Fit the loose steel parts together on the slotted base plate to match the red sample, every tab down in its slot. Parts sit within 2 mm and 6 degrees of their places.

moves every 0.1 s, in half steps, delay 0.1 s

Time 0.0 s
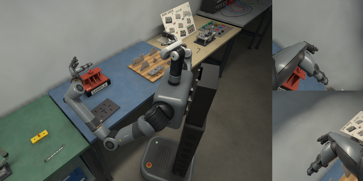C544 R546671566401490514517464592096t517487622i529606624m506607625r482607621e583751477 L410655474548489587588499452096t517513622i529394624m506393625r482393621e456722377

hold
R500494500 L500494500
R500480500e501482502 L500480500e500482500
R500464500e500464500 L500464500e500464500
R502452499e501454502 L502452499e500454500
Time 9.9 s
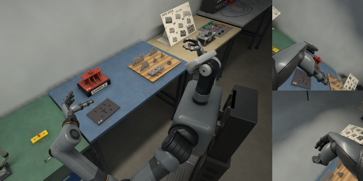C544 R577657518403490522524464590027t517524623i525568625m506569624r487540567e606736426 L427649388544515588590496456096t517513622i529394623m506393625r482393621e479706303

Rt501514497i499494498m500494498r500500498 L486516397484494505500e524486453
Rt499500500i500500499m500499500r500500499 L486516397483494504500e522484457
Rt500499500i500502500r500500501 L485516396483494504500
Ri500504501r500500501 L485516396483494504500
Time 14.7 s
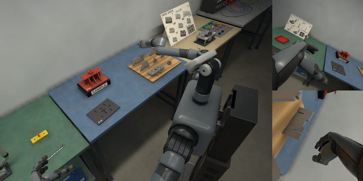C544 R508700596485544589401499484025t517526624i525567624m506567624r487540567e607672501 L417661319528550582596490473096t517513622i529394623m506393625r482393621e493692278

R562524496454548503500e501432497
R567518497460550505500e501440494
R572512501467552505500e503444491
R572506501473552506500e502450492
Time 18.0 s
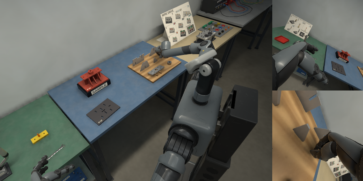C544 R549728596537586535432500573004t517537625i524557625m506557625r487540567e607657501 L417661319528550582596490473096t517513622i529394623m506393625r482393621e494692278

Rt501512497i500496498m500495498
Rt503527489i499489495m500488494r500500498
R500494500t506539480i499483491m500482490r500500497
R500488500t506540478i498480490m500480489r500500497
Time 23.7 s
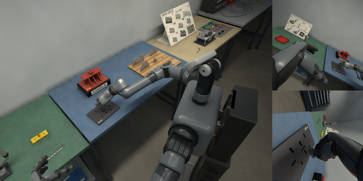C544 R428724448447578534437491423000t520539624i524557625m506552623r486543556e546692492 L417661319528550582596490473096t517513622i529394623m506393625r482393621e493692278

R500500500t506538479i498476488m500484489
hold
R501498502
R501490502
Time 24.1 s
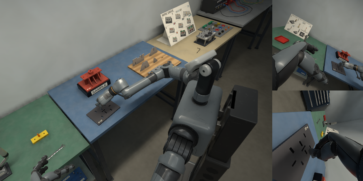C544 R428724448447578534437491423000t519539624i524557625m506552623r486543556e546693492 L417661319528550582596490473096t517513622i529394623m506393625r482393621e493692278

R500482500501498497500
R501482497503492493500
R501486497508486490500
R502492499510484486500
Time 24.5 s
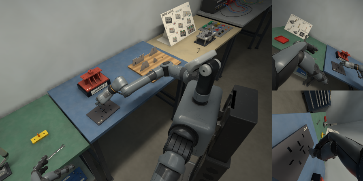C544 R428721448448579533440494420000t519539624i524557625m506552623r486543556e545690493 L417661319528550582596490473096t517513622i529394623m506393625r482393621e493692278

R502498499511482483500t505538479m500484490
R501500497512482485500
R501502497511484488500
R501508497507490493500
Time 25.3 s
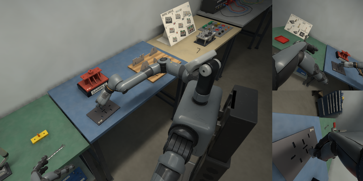C544 R428723448453581534453510412000t519539624i524557625m506552623r486543556e540681493 L417661319528550582596490473096t517513622i529394623m506393625r482393621e493692278

Rt504538479m500484490
hold
R499502498500502500500
R501504497503502501500
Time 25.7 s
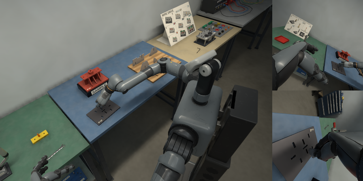C544 R428723448453581535453510412000t518539624i524557625m506552623r486543556e540681493 L417661319528550582596490473096t517513622i529394623m506393625r482393621e493692278

R499506496504502499500
R499508496504502499500
R499510498503502501500
R500514500
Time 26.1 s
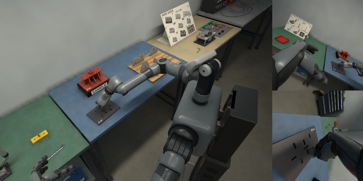C544 R428725447454580537452513413000t518539624i524557625m506553623r486543556e539682492 L417661319528550582596490473096t517513622i529394623m506393625r482393621e493692278

R500514500
R500514500
R500512500
R500510500
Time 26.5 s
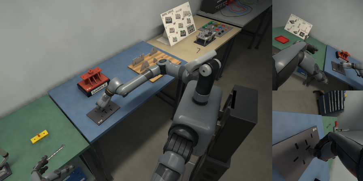C544 R427728447454580538451513413000t518539624i524557625m506553623r486543556e539683491 L417661319528550582596490473096t517513622i529394623m506393625r482393621e493692278

R500506500t504537480m500484490
hold
hold
Rt502529486i499482491m500488493
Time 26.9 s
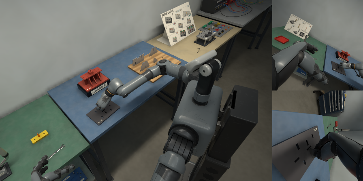C544 R428728447453580538451513413000t518539624i524557625m506553623r486543556e539684491 L417661319528550582596490473096t517513622i529394623m506393625r482393621e493692278

Rt501510497i499494498m500496498
Rt500499500i500501500m500501500
Rt500499500i500501500
Rt500499500i500502500m500502500
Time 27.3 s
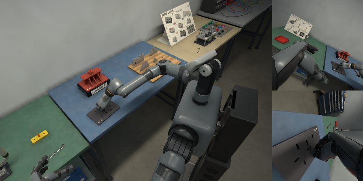C544 R427728447453580538451513413003t518537624i524558625m506554624r486543556e539684491 L417661319528550582596490473096t517513622i529394623m506393625r482393621e493692278

Rt500499500i500502500m500502500
Rt500495499i500505500m500506500r500499502
Rt499491499i501507499m500509500r500499505
Rt499493500i500504500m500507501r500500506
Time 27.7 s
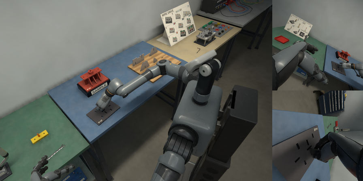C544 R427729447454580538451513413010t518534624i525562625m506558624r487542557e539684491 L417661319528550582596490473096t517513622i529394623m506393625r482393621e493692278

Ri500502500m500504501r500499505
Rr500499505
Rt500501500m500501500r500499504
Rr500499503
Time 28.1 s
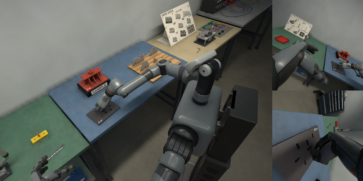C544 R427729447454580538451513413020t517528624i525565625m506564625r487541564e539684491 L417661319528550582596490473096t517513622i529394623m506393625r482393621e493692278

hold
R500498500
R500486500
R500472500
R503450501
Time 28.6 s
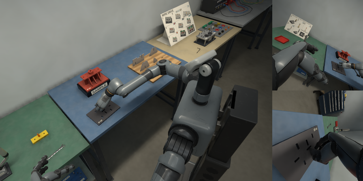C544 R427728447454580538451513413019t517529624i525565625m506565625r487540566e539684491 L417661319528550582596490473096t517513622i529394623m506393625r482393621e493692278

R504432502500502500500
R509418513498506497500e504454514
R520422527496512493500t500497500i500502500m500502500e512450518
R538446551490522488500
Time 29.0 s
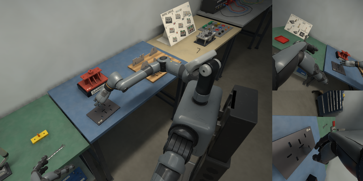C544 R428714448455581538450512414019t517529624i525565625m506565625r487540566e539677493 L417661319528550582596490473096t517513622i529394623m506393625r482393621e493692278

R555476574486532483500m500502500
R565492589482536480500
R567496592481538481500
R568498594479540483500
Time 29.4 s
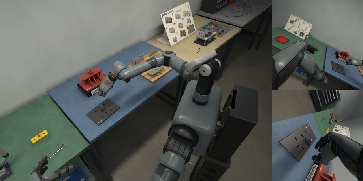C544 R439707462472588538435511425024t517526624i525567625m506567625r487540566e548671499 L417661319528550582596490473096t517513622i529394623m506393625r482393621e494692278

R570498593477540484500
R570500593476538485500
R568500594477538486500
R568500594475538488500e574472511
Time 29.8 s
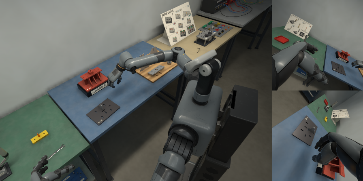C544 R455707482492596527417508445024t517526624i525567625m506567625r487540566e564668505 L417661319528550582596490473096t517513622i529394623m506393625r482393621e493692278

R570500593475538490500
R571498595476540492500
R570498593474538493500
R571500595473538496500
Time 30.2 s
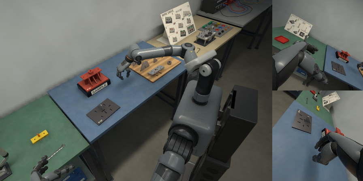C544 R470707502504600509405507470024t517526624i525567625m506567625r487540566e580663507 L417661319528550582596490473096t517513622i529394623m506393625r482393621e493692278

R571502595475538497500
R573500593473538499500
R573500593472538501500
R573500593474538505500
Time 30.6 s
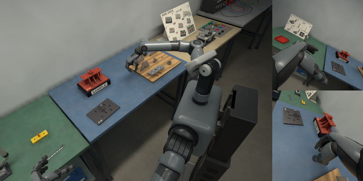C544 R485707522505599487400505496024t517526624i525567625m506567625r487540566e593657505 L417661319528550582596490473096t517513622i529394623m506393625r482393621e493692278

R574500595474538505500
R574500595476538506500
R574502592475538509500e520478490
R574502592476538511500e513488494
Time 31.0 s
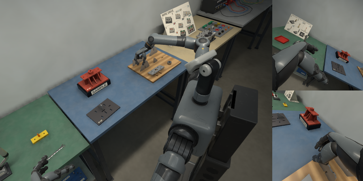C544 R501707542495595468403503524024t517526624i525567625m506567625r487540566e600653503 L417661319528550582596490473096t517513622i529394623m506393625r482393621e493692278

R575500594477540512500
R578504590477538512500
R576502591479538516500
R574504588482538516500
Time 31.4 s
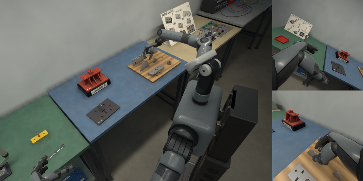C544 R517707561475586456413501550024t517526624i525567625m506567625r487540566e603652502 L417661319528550582596490473096t517513622i529394623m506393625r482393621e493692278

R567508581484534515500
R552526562487526513500
R533548540492518510500
R519550521e495544503
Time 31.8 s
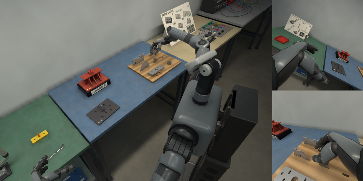C544 R530709578454576454428499570024t517526624i525567625m506567625r487540566e601658503 L417661319528550582596490473096t517513622i529394623m506393625r482393621e493692278

R505536508498504501500e499536503
R503518501e502516499
Re502502499
hold
